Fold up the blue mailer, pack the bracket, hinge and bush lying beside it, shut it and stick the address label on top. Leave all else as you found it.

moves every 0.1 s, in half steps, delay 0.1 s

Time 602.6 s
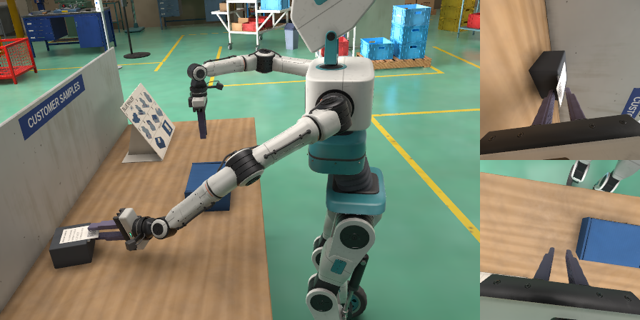C525 R451659656500600500500500400029e518593690 L372682526408522531475403494028e495622506

hold
L500502500
L500494500500500498500
L500484500500500496500
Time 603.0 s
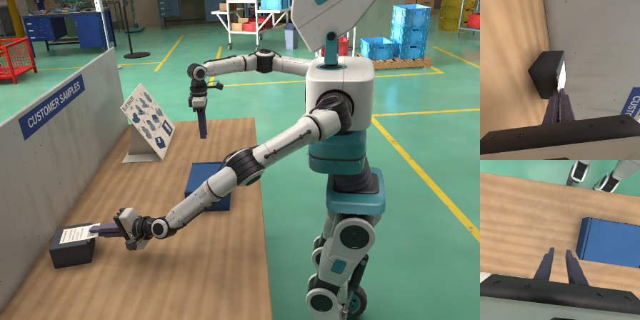C525 R451659656500600500500500400029e518593690 L372681526407522531475403494004e495622505

L500472500502500496500
L502460500502500496500
L508442503502500496500
L512430503502500496500
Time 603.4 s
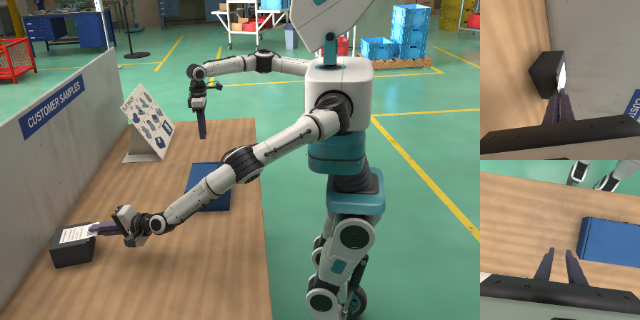C525 R451660656500600500500500400029e518593690 L372680526409527531470405494004e496618503

L516416505504500496500
L518414505504502496500
L524428506502502496500
L526448504500500496500
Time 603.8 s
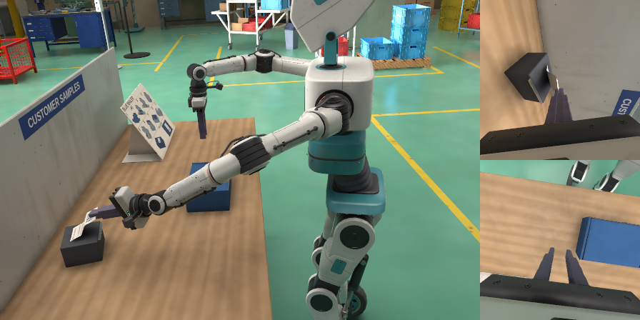C525 R451659656500600500500500400029e518593690 L374667526410530530466406492000e500607494

hold
L506494504
L502502504
hold
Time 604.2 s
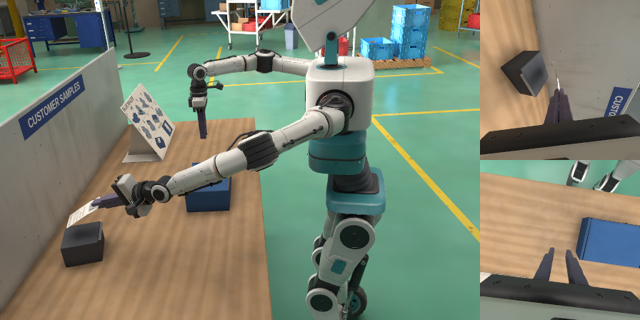C525 R451659656500600500500500400029e518593690 L378658527411532531464407492000e504603489

L504500504502502500500
L516500521502502502500
L531502537502502506500
L537502541501502508500
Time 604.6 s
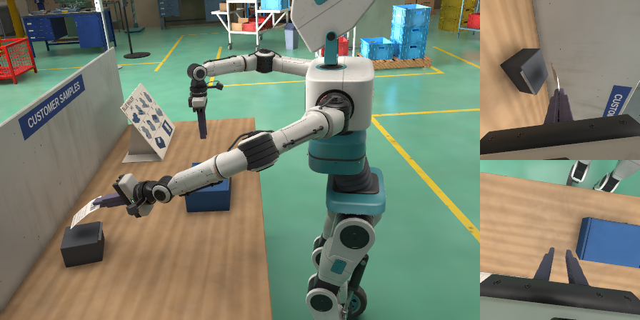C525 R451659656500600500500500400029e518593690 L380658529411531532464407491000e505603488

L542504548501504508500e509498491
L555504563503504510500e515510485
L568506576503504510500e517524483
L572504580503506510500e517530485
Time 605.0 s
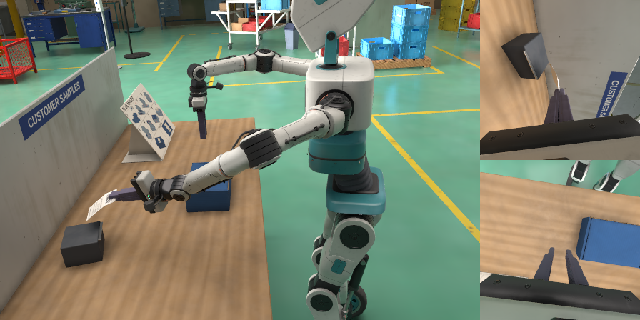C525 R451659656500600500500500400029e518593690 L390659541409525535471405491000e506601487

L572502580501506510500e511526491
L572500582501506508500e500512500
L572502580502506504500e491508509
L574502580500508500500e489502511
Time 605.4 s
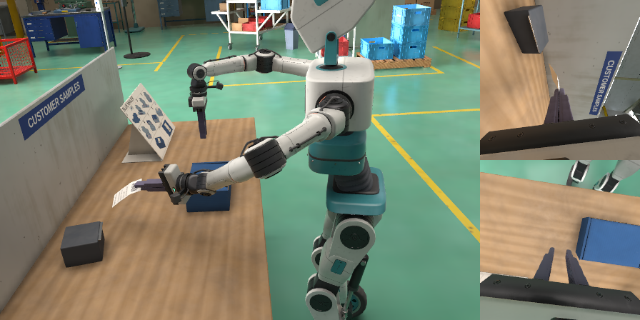C525 R451659656500600500500500400029e518593690 L406659558409518538477403490000e508606485

L576500578500508498500e487500513
L578500575500508498500e485504517
L580500575498508496500e482502519
L580498573498508494500e480502522
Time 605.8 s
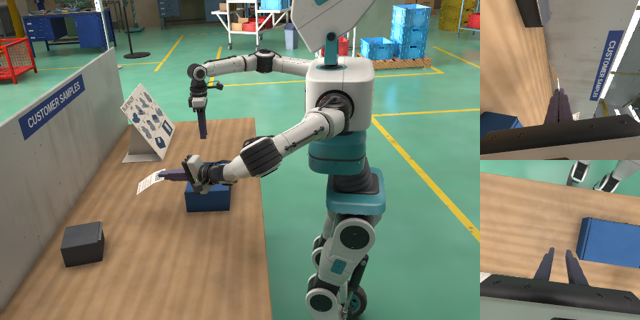C525 R451660656500600500500500400029e518593690 L423659576411518543476403491000e506607488

L582498571498508494500e475504530
L583500569497506494500e469502538
L583498569497506492500
L583498569497506492500
